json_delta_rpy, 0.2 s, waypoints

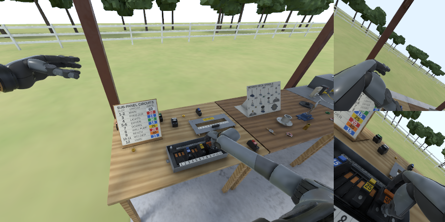R 549 -471 68, 1 0 -100, 100 -2 1, 35, tips 16 19 123, 26 70 125, 6 70 125, -14 43 57. L 587 137 641, 19 -94 -27, -98 -18 -5, 96, tips 17 13 122, 29 -106 124, 6 -107 125, -18 -107 121. Base. Camera 133 -27 767, 76 -24 -61, -30 -95 0

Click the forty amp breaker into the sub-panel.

{"right": {"position": {"x": -0.5, "y": 1.2, "z": 16.8}, "rotation": {"roll": 0.1, "pitch": 0.1, "yaw": 0.2}, "grip": 0.38, "thumb": {"thumb_x": -0.1, "thumb_y": -0.6, "thumb_z": -0.1}, "index": {"index_x": 0.0, "index_y": 0.6, "index_z": -0.1}, "middle": {"middle_x": 0.0, "middle_y": 0.7, "middle_z": -0.2}, "ring": {"ring_x": 0.0, "ring_y": -1.0, "ring_z": 1.0}}, "left": {"position": {"x": -0.4, "y": 0.6, "z": -0.2}}, "base": {"forward": 0.1, "left": 0.0, "turn_left": 0.0}}
